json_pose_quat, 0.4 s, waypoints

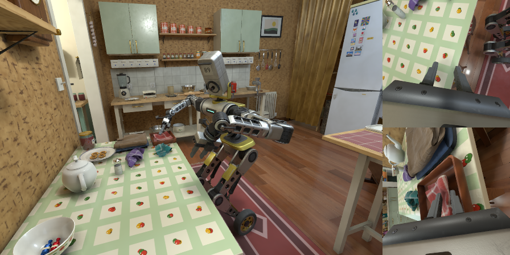R 371 -329 781, 64 43 -63, -12 -76 -64, 21. L 421 333 891, 25 -49 -84, -93 11 -34, 40. Base. Camera 796 984 1268, -45 -84 -31, -87 48 -4
{"right": {"position": [0.371, -0.329, 0.781], "rotation": [0.303, -0.887, 0.171, -0.305], "gripper": 0.021}, "left": {"position": [0.421, 0.333, 0.891], "rotation": [0.059, 0.608, -0.741, 0.279], "gripper": 0.040}, "base": [0.000, 0.000, 0.000]}

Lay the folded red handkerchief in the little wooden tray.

{"right": {"position": [0.372, -0.325, 0.786], "rotation": [0.303, -0.887, 0.171, -0.304], "gripper": 0.020}}
